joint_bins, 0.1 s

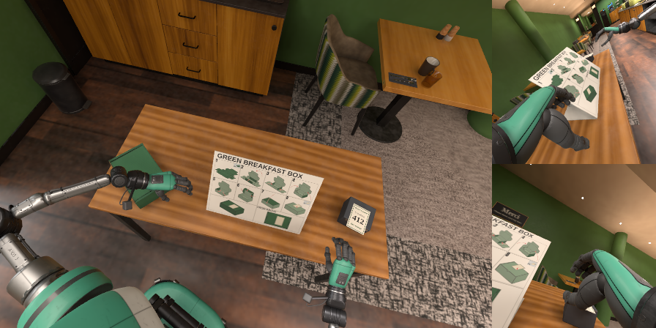R joints 47 73 -50 93 63 21 24, 659 -330 164, 77 43 -46, 51 2 86, 40, tips 15 19 124, 21 74 125, 4 74 126, -13 75 122, -28 77 109. L joints 32 96 -24 121 126 -34 -31, 480 241 164, 15 -32 -93, -70 63 -33, 80, tips 15 1 125, 21 -94 126, 4 -94 125, -12 -95 122, -27 -94 107. Torso joints 181. Base. Camera 294 -105 1065, 44 21 -87, 56 -82 9

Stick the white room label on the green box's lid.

127 129 129 129 129 128 127 106 128 128 128 128 128 128 128 128 128 128 128 128 128 128 128 129 130 127 129 130 129 127 214 128 128 128 128 128 128 128 128 128 128 128 128 128 128 128 128 133 110 130
